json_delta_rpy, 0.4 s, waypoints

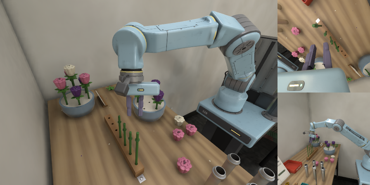R 724 -4 220, 17 30 -94, 87 -49 0, 21. Base. Camera 870 260 482, -45 -71 -54, -85 52 3

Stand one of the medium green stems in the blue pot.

{"arm": {"position": {"x": 17.2, "y": 10.2, "z": -27.9}, "rotation": {"roll": 0.5, "pitch": -0.4, "yaw": -4.6}}, "base": {"forward": 0.0, "left": 0.2, "turn_left": 0.0}}
